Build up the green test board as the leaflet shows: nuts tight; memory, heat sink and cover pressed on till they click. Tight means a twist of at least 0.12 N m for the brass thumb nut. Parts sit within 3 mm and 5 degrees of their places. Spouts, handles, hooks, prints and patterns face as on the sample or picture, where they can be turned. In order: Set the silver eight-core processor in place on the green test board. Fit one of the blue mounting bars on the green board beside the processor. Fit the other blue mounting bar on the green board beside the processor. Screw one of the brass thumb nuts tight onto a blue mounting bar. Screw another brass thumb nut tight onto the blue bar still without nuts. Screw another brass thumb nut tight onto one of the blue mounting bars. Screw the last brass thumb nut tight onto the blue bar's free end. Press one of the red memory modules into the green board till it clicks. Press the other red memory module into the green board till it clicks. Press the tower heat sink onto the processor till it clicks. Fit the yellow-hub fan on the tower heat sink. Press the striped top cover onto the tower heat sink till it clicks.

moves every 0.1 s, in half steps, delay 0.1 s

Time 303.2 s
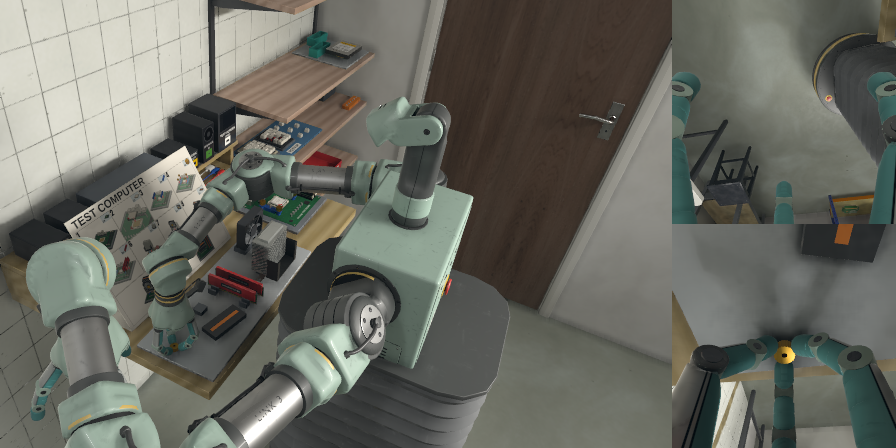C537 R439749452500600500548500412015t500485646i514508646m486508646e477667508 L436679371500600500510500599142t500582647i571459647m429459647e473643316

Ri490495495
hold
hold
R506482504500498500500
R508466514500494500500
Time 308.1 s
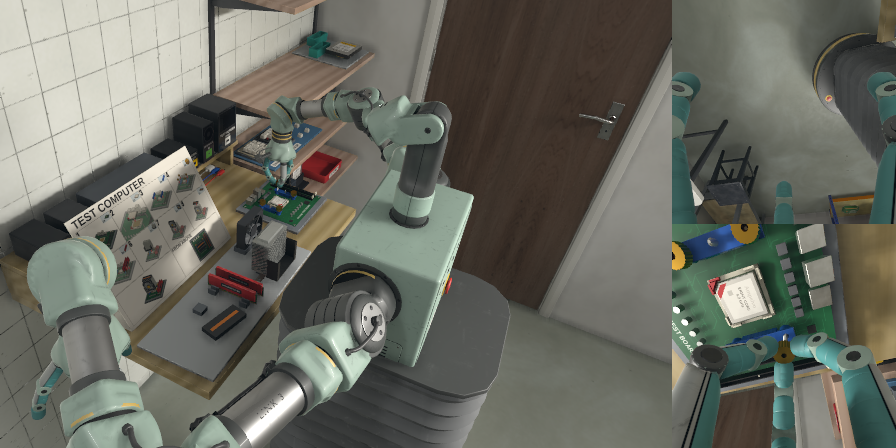C537 R485739612500600500468500595014t500486646i513507646m487507646e543655579 L436679371500600500510500599142t500582647i571459647m429459647e473643316

R501504497
R499510496
R499514496
R499514498502500499500
R502512499
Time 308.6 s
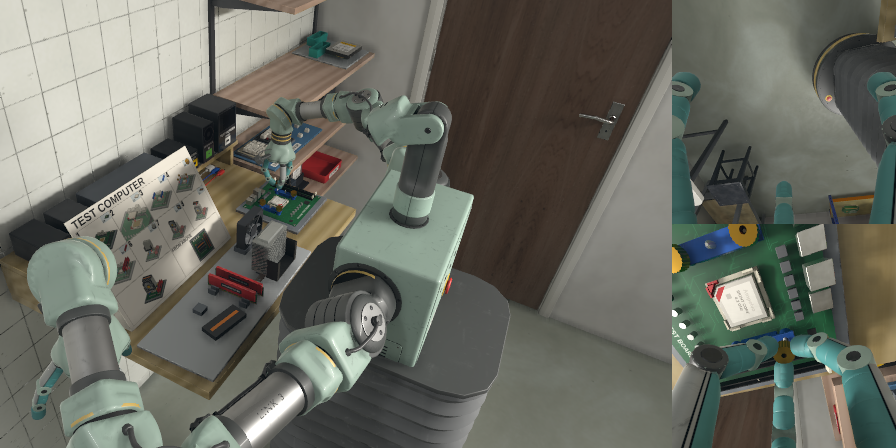C537 R485741612500600500468500595014t500486646i513507646m487507646e542656578 L436679371500600500510500599142t500582647i571459647m429459647e473643316

R502510499502506499500
R502506499500544500500
R501502497500588500500
R501498497500622500500
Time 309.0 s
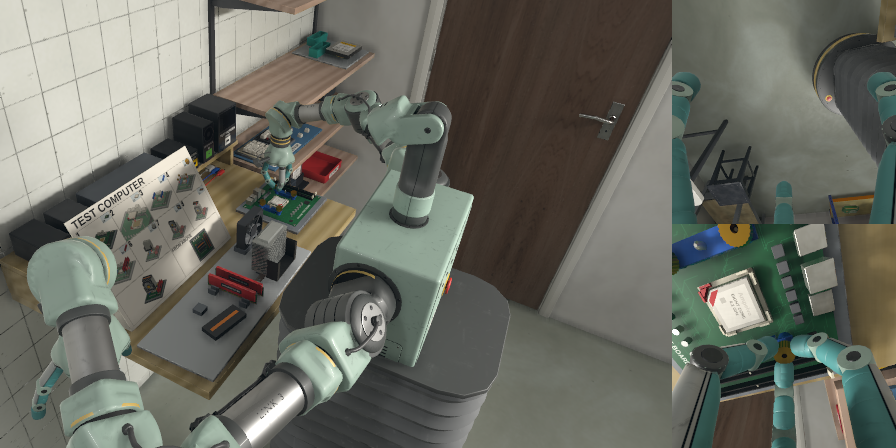C537 R485743612501600501474499597014t500486646i513507646m487508646e541657578 L436679371500600500510500599142t500582647i571459647m429459647e473643316

R501498497500636500500
R501498497501642502500
R503498497501642502500
R503498497501644502500e493500498 Le497496503
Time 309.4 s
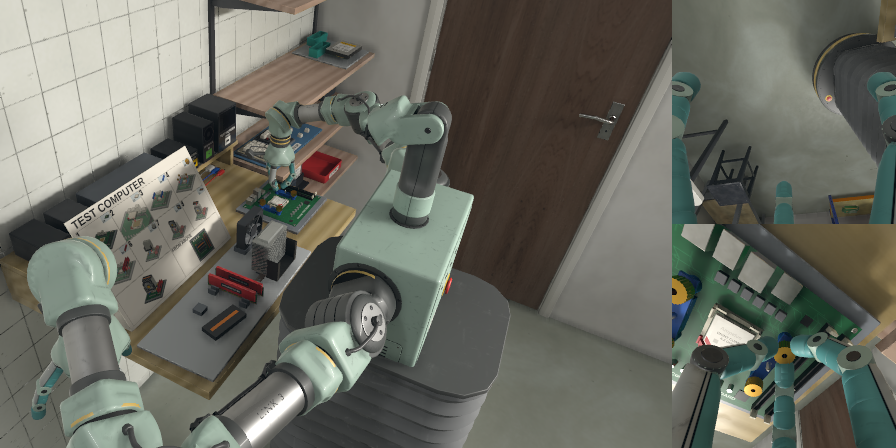C537 R485743612501600500552499585014t500486646i513507646m487508646e541657578 L436679371500600500510500599142t500582647i571459647m429459647e473643316

R503500497500644500500
R501498497500644500500i489496495m510493494
R501498497502644499500
R501498497502644499500
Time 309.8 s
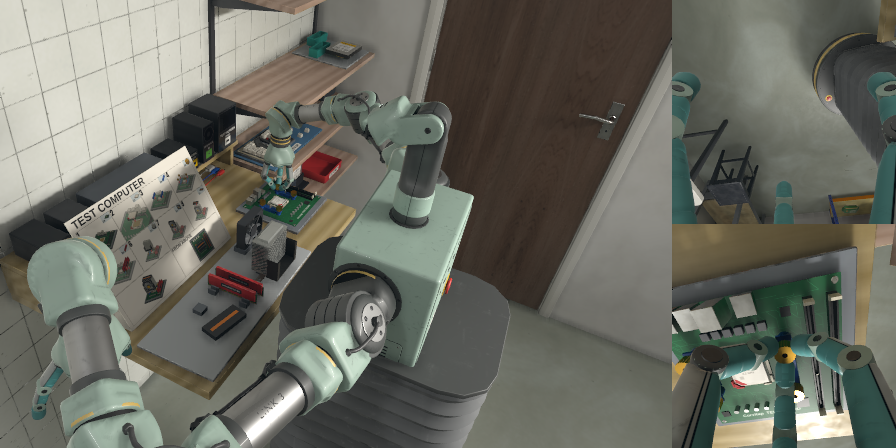C537 R485743612500600500598500521014t500486646i514507646m488508646e541657578 L436679371500600500510500599142t500582647i571459647m429459647e473643316

R503498497502642499500
R503498497501642502500
R503498497501644502500m509493495
R503498497501644502500
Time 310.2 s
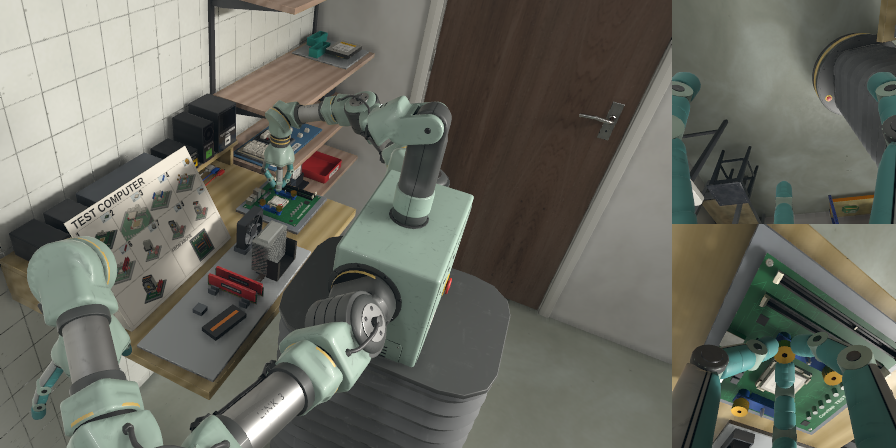C537 R485743612501600501583500445014t500486646i514507646m488508646e541658578 L436679371500600500510500599142t500582647i571459647m429459647e473643316

R503498497500644500500
R501498497500644500500e490500497
R501498497500644500500
R501498497500644500500
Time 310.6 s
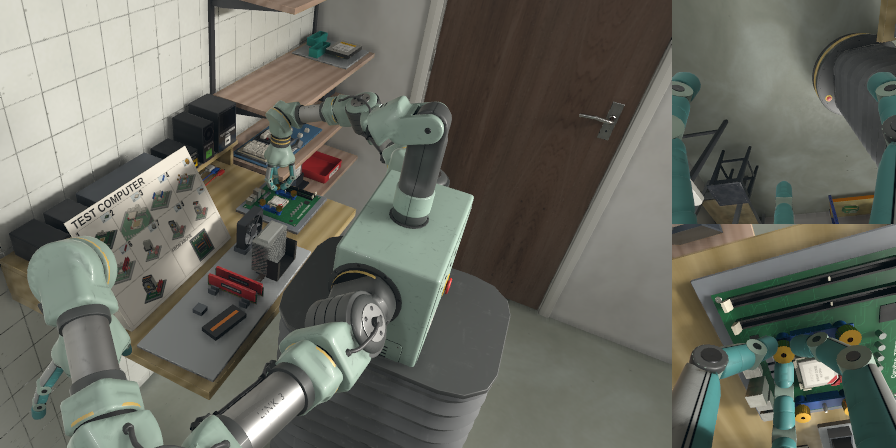C537 R485743612501600500527500404014t500485646i513507646m488507646e542658578 L436679371500600500510500599142t500582647i571459647m429459647e473643316

R501498497500644500500
R501498497500644500500
R501498497502644499500
R501498497503644501500
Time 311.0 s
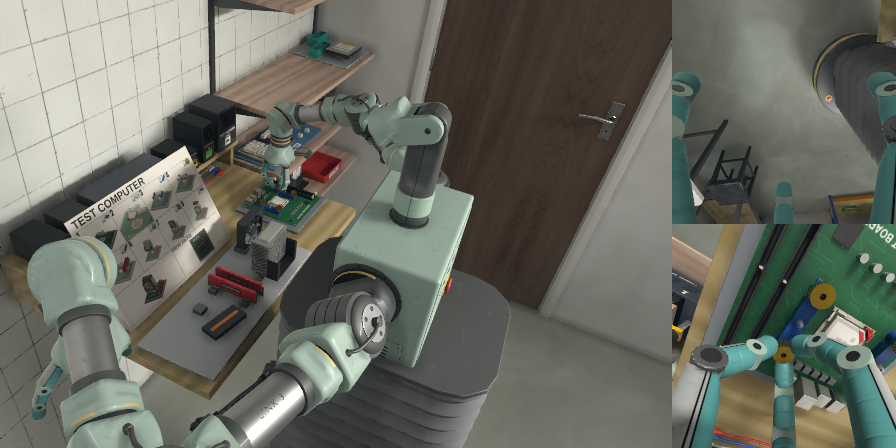C537 R485743612501600500441500419014t500485646i513507646m487507646e541658578 L436679371500600500510500599142t500582647i571459647m429459647e473643316

R501498497503642501500
R501498497501642502500
R501498497501644502500
R501498497500644500500e490502497
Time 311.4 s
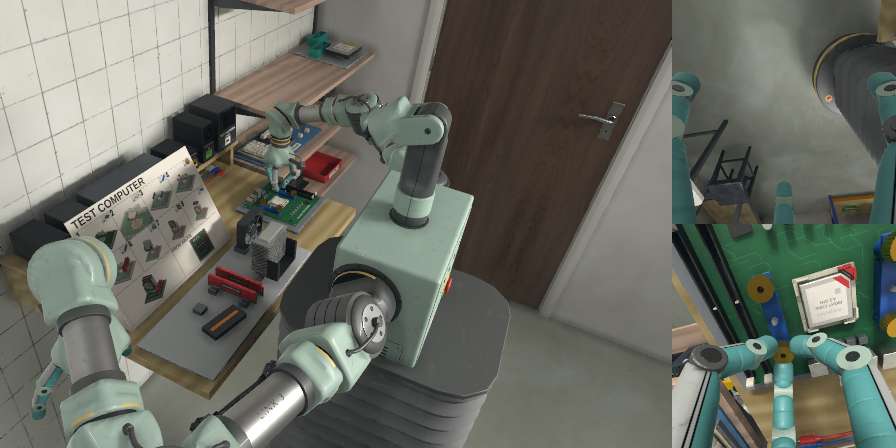C537 R485743612501600500401501486014t500485646i513507646m487507646e542658578 L436679371500600500510500599142t500582647i571459647m429459647e473643316

R501498497500636500500
R501498497500598500500
R501498497500556500500
hold
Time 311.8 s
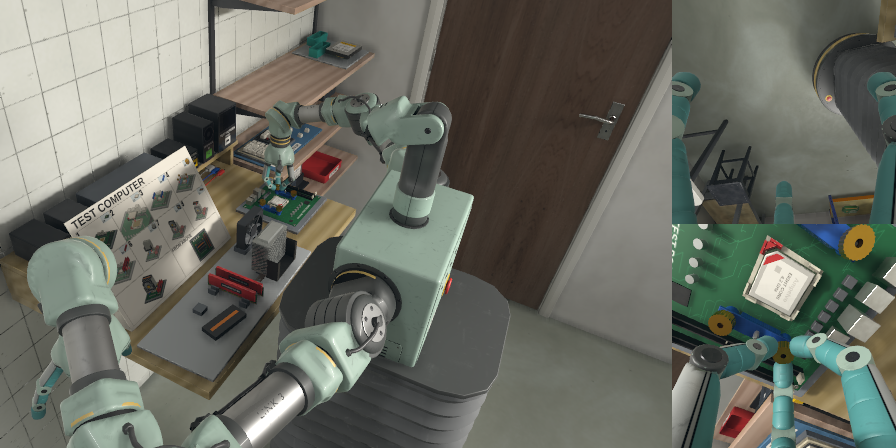C537 R485743612501600500415501552014t500485646i512507646m486507646e541658578 L436679371500600500510500599142t500582647i571459647m429459647e473643316

hold
hold
Ri492495495
R504498499501498502500t500504498i496498498m505497497
R504498500501494502500t500499500i500500501m501500500
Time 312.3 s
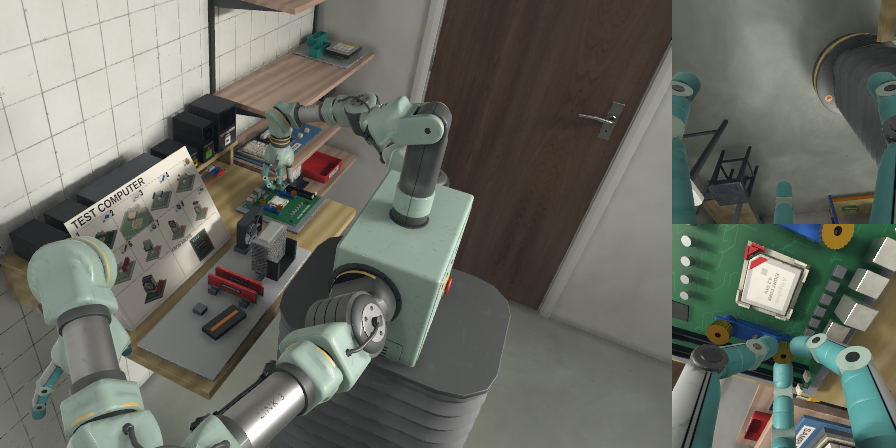C537 R485743612501600500418501557014t500485646i512507646m486507646e541658578 L436679371500600500510500599142t500582647i571459647m429459647e473643316

R506498500499470503500t500498500i501501500m499501500
R504496500501426502500t500497500i502501500m498501500
R504496500500388500500
R502492499500366500500t500499500
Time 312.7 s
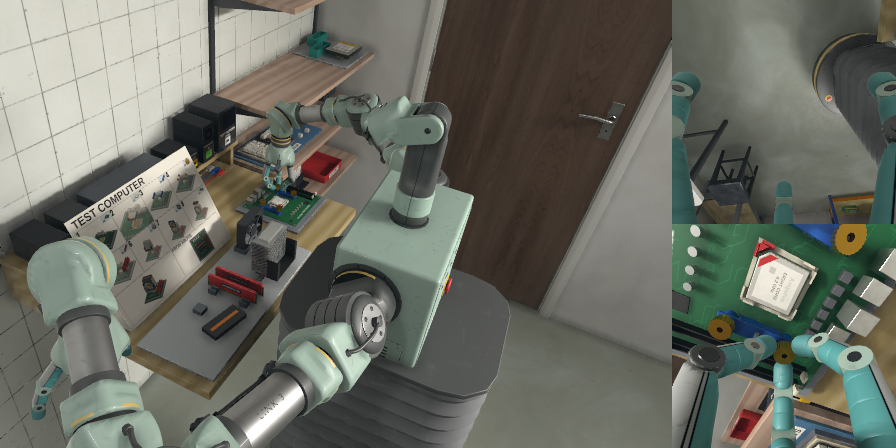C537 R485743612500600500407500536018t500483646i514509646m484508646e543658579 L436679371500600500510500599142t500582647i571459647m429459647e473643316

R502492499500358500500
R502494499500354500500i501500500
R502496499500352500500
R502496499500352500500t500499500m500501500
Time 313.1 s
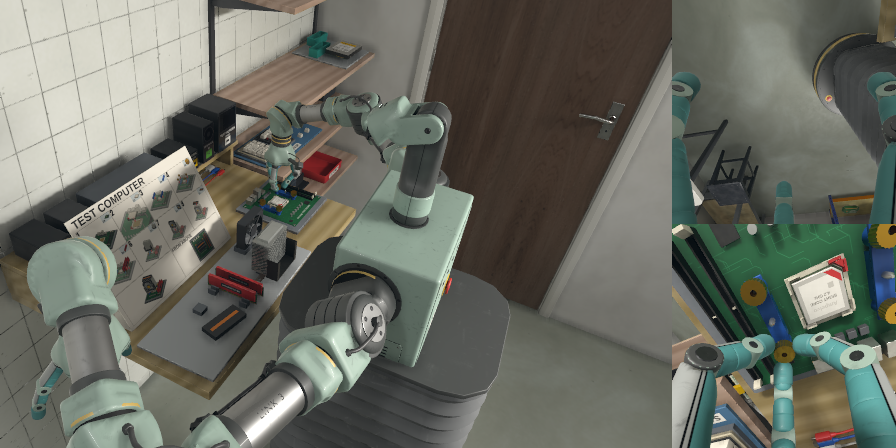C537 R485742612500600500405500469020t500482646i515509646m484508646e543658579 L436679371500600500510500599142t500582647i571459647m429459647e473643316

R501496497500352500500i501501500e491494499
R501496497500354500500
R501496497501354502500
R504498499500354500500m499500500
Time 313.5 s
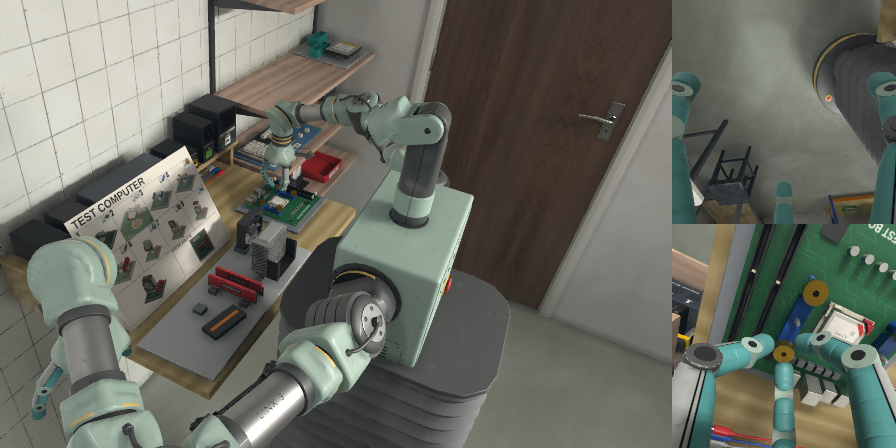C537 R485742612500600500468500405021t500481646i516510646m484509646e542657578 L436679371500600500510500599142t500582647i571459647m429459647e473643316

R504498499500352500500
R504498499500352500500
R502498499500352500500t500499501
R502498499501354502500
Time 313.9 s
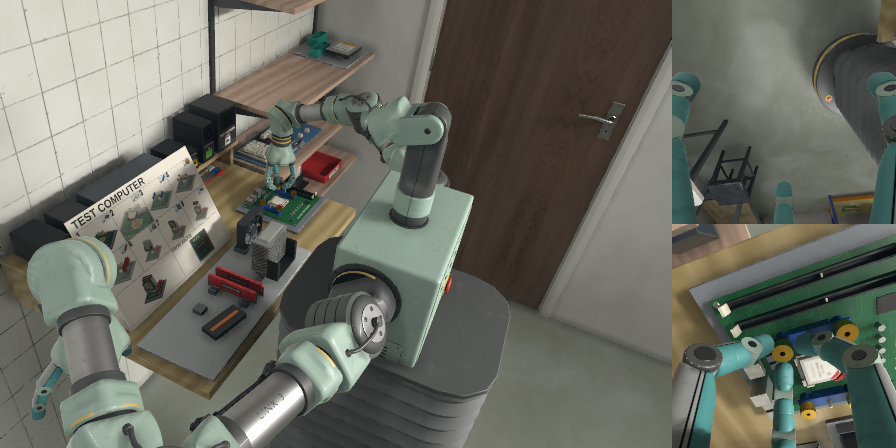C537 R485742612500600500539500408022t500481646i516510646m483509646e542657578 L436679371500600500510500599142t500582647i571459647m429459647e473643316

R502498499501354502500
R504498499500352500500
R504496499500352500500
R502496499500352500500
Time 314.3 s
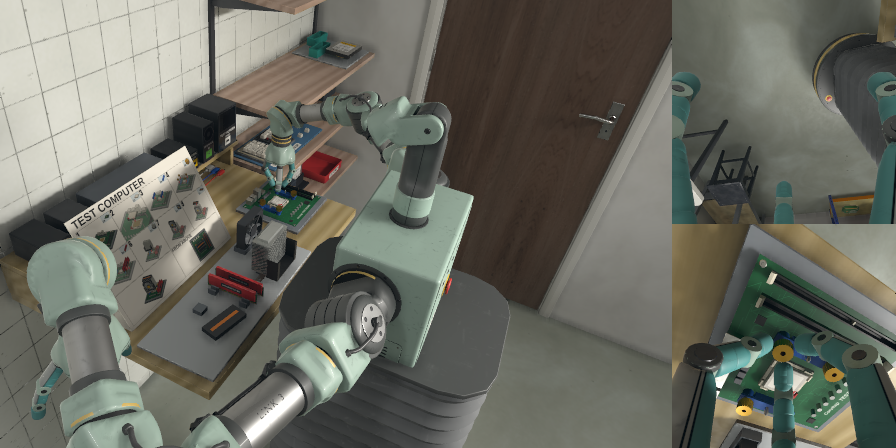C537 R485742612500600500594500466023t500480647i516510646m483509646e542657579 L436679371500600500510500599142t500582647i571459647m429459647e473643316

R501496497500354500500e493496498
R501498497501354502500
R501498497501354502500
R502498499500352500500
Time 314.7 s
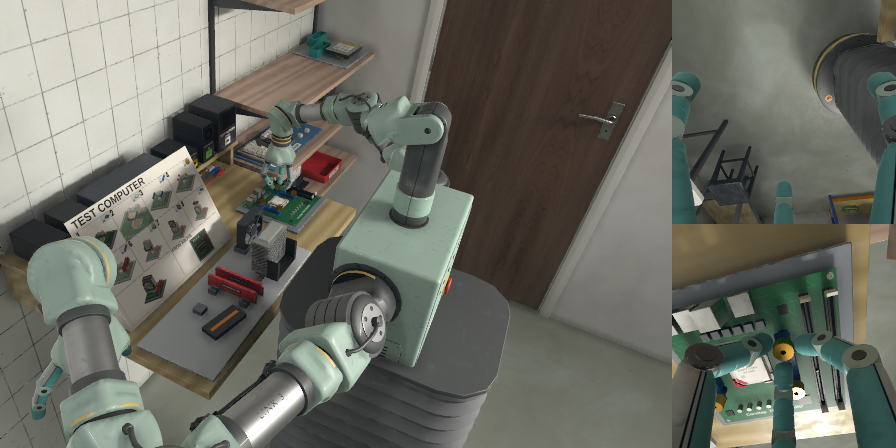C537 R485742612500600500583500555023t500480647i516510646m483509646e542657579 L436679371500600500510500599142t500582647i571459647m429459647e473643316

R502498499500352500500
R502498499500352500500
R502500499500354500500
R504502499500354500500
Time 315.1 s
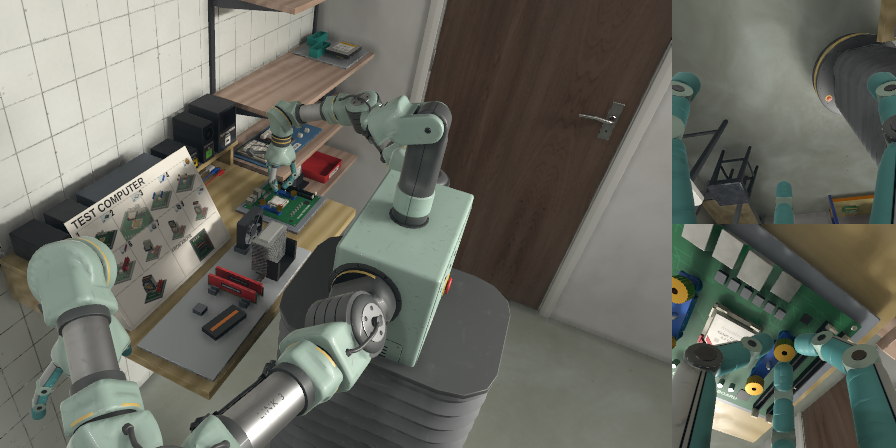C537 R485742612500600500516500599023t500480647i516510646m483509646e542657578 L436679371500600500510500599142t500582647i571459647m429459647e473643316

R504502499500378500500
R504500499500420500500
hold
R502498499
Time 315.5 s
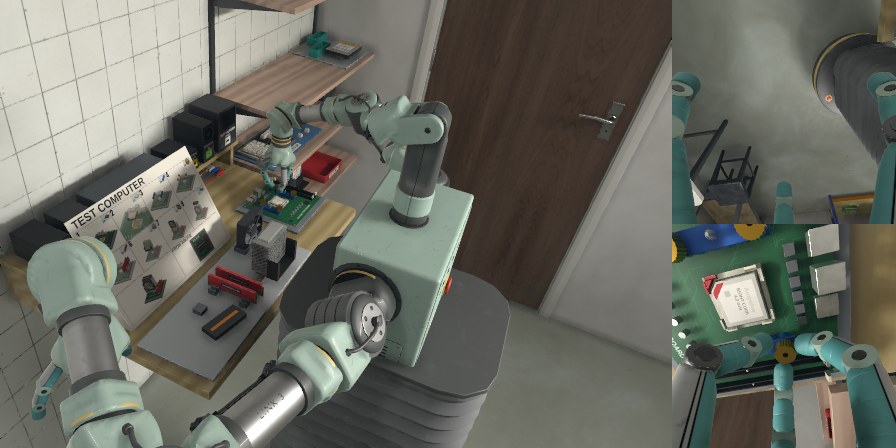C537 R485743612500600500455500589023t500480647i516510646m483509646e542658578 L436679371500600500510500599142t500582647i571459647m429459647e473643316

hold
hold
R501498497501504502500t500505500i497498500m503499500
R501498497501514502500t500506500i496497500m504498500
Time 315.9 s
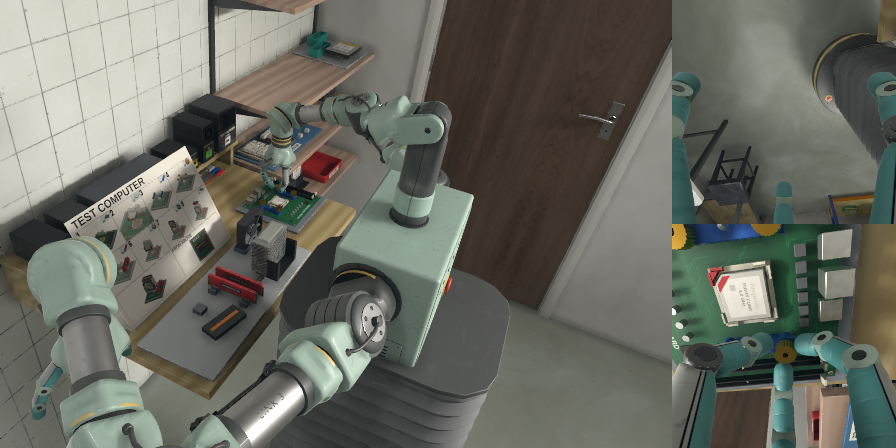C537 R485743612500600500453500588021t500481647i516510646m483509646e542658578 L436679371500600500510500599142t500582647i571459647m429459647e473643316

R502498499500552500500t500506500m504498500
R502496499500594500500t500506500i501500500m504498500e489496498
R502498499500626500500t500501499m504498500
R502498499500640500500t500504498i496498498m502499499
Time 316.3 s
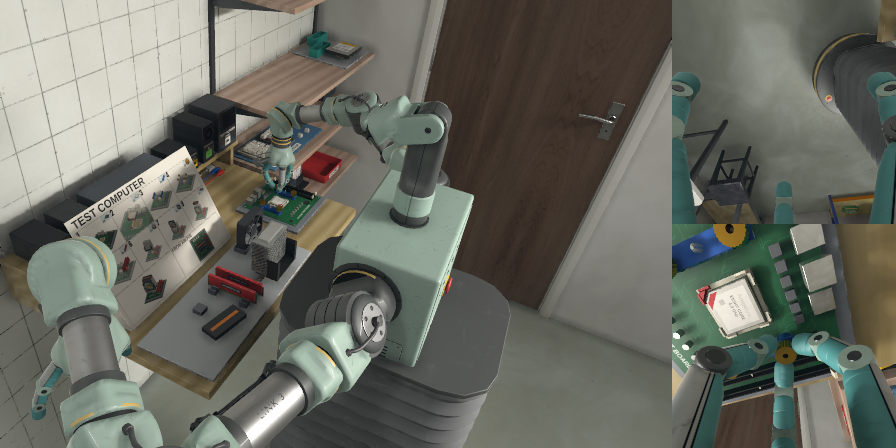C537 R485743612500600500492500600016t500485648i516508647m487508647e542657578 L436679371500600500510500599142t500582647i571459647m429459647e473642315

R503498501500646500500t500507496i491495496m505496496
R502498499500648500500t500511495i487494494m509494494
R503498501500648500500t500511495i487494494m510494494
R503496501500648500500
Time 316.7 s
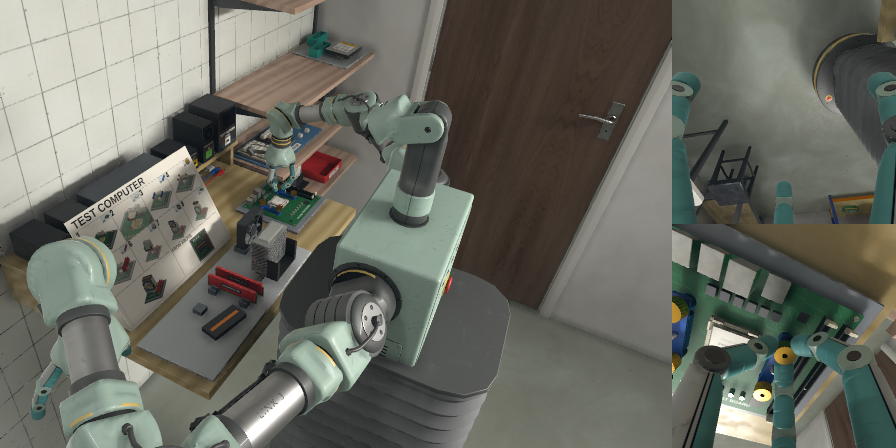C537 R485743612500600500567500574013t500486647i513508646m488507646e541657578 L436679371500600500510500599142t500582647i571459647m429459647e473642315

R504496500500648500500i489494494
R504496500500648500500
R504496500500648500500
R504496500500646500500
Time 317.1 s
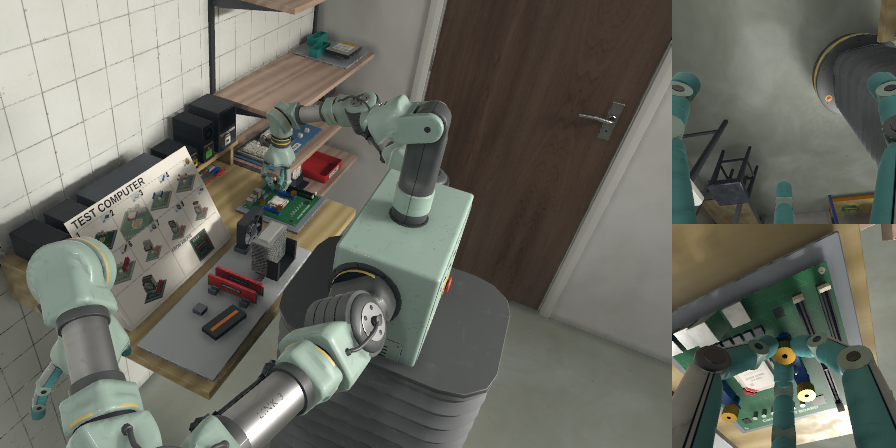C537 R485743612500600500599500511013t500486647i513507646m487507646e542658578 L436679371500600500510500599142t500582647i571459647m429459647e473642315

R504496500500646500500e491498499
R504496499500648500500
R504496499500648500500
R504496499500648500500i490493495
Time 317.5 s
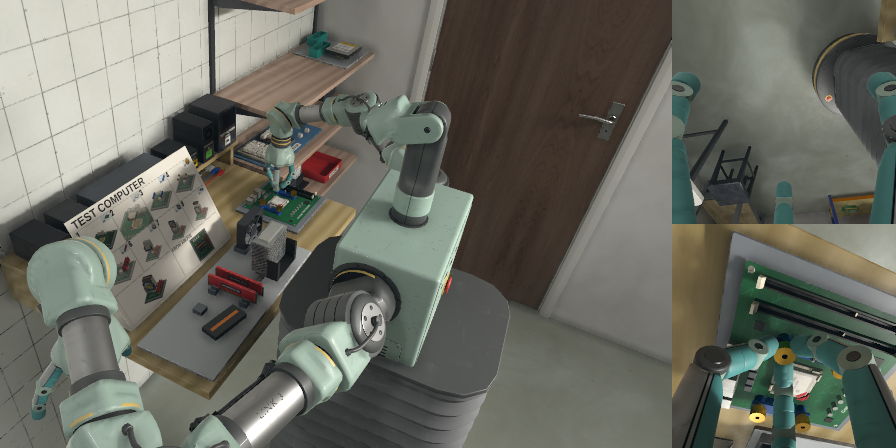C537 R485743612499600500568500427013t500486647i513507646m487507646e542658578 L436679371500600500510500599142t500582647i571459647m429459647e473643315

R506496498499648498500
R506496498499648498500
R506496498500648500500
R504496499500648500500
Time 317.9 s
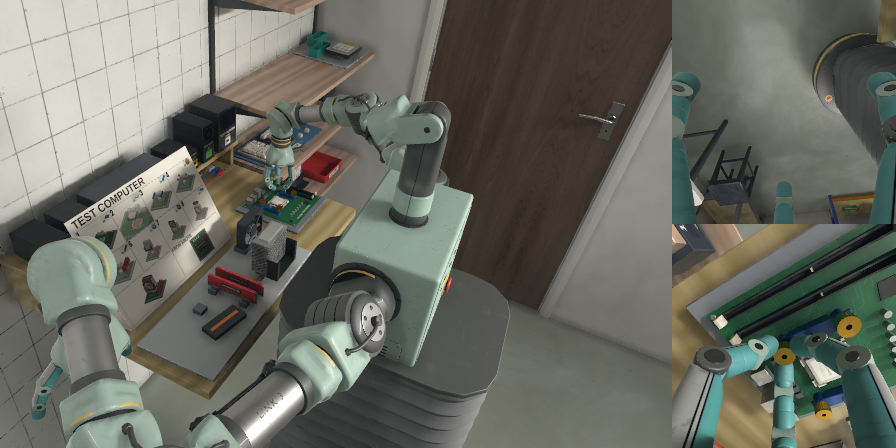C537 R485743613500600500492500400013t500486647i513507646m487507646e542658578 L436679371500600500510500599142t500582647i571459647m429459647e473643315

R503496497500648500500
R503496497500646500500
R503496497500646500500e493500498
R503496497498648501500
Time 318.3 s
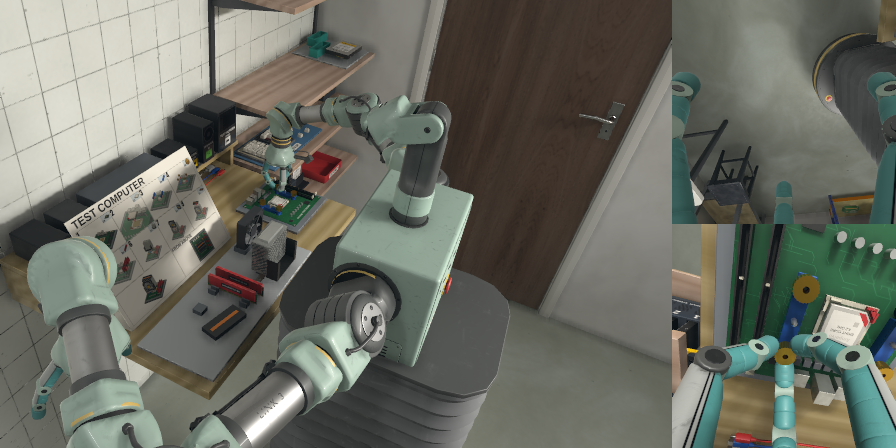C537 R485743613500600500421500438013t500486647i513507646m487508646e542658579 L436679371500600500510500599142t500582647i571459647m429459647e473643315

R503496497498648501500
R501496497500648500500
R501496497500648500500
R501496497500640500500
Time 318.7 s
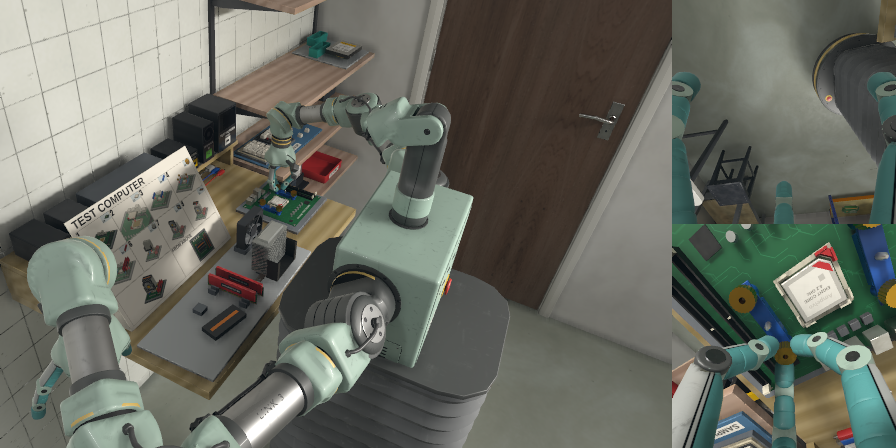C537 R485743612500600500401500516013t500486647i514507647m488508646e542658579 L436679371500600500510500599142t500582647i571459647m429459647e473643316

R502496499500602500500
hold
hold
hold
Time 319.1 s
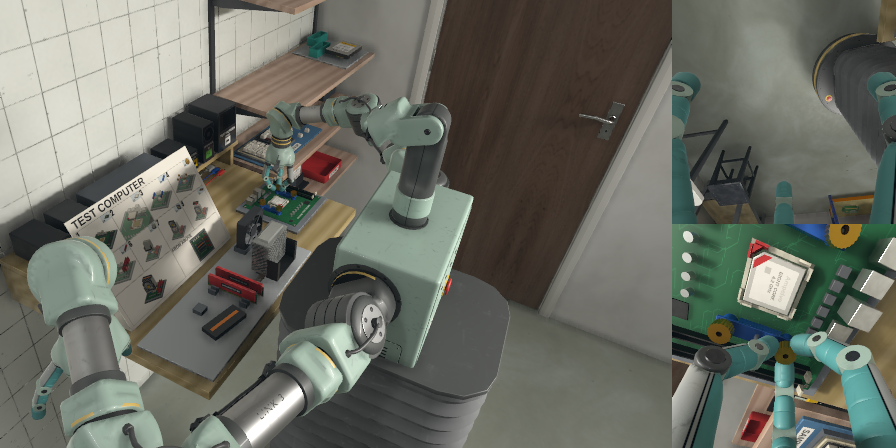C537 R485743612500600500417500556013t500486647i514507647m488508646e542659578 L436679371500600500510500599142t500582647i571459647m429459647e473643316

hold
Ri489494494m510493494
Rt500505498i494497498m505496498
R502496499501496502500t500501500i499500500m500500501
